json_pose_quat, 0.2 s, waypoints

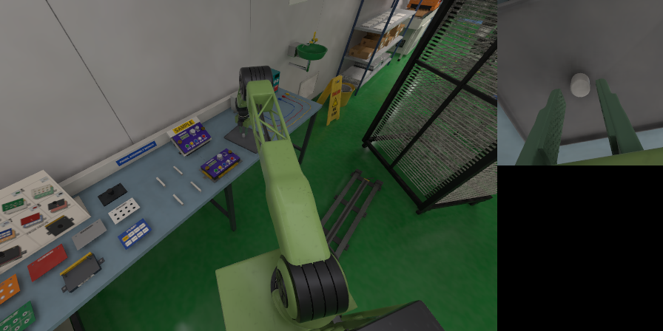R 1075 -127 31, 1 0 -100, -80 -60 -1, 36. Base. Camera 14 171 934, 63 -20 -75, -30 -95 0
{"arm": {"position": [1.075, -0.127, 0.031], "rotation": [0.001, -0.895, 0.445, -0.004], "gripper": 0.036}, "base": [0.000, 0.000, 0.000]}

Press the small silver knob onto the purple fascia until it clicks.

{"arm": {"position": [1.075, -0.126, 0.014]}}
